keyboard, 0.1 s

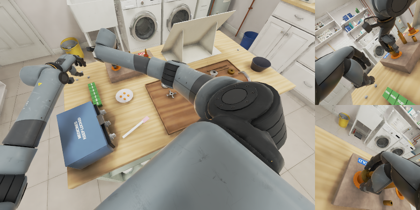R -260 501 638, -2 100 -3, -17 3 98, 40, tips 17 18 124, 26 75 124, 6 75 124, -14 43 56. L -389 441 511, 4 88 46, -8 47 -88, 32, tips 17 -23 124, 26 -71 125, 6 -71 124, -15 -71 121. Base. Head -40 57. Camera 589, 0 83 55, 100 0 0

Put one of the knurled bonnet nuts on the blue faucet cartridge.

R> d1 s1 i1 q11 ring 0 -1 3
